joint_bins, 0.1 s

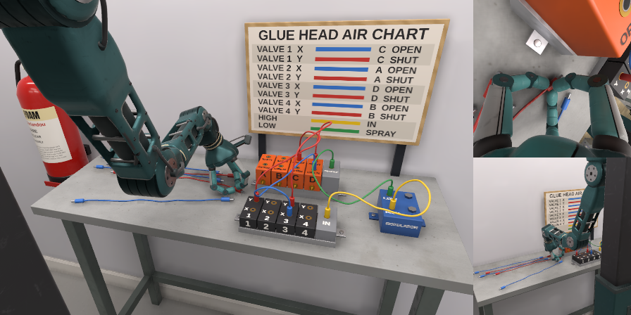R joints -10 17 77 -20 -67 170, 509 -24 3, -13 -46 -88, -95 -19 24, 9, tips 0 -14 136, 9 5 132, -13 7 135. Torso joints 766. Base. Camera -189 -326 534, 80 35 -48, 37 -93 -5

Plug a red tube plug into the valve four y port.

128 128 131 128 126 127 0 128 128 128 128 128 128 128 128 128 128 128 128 128
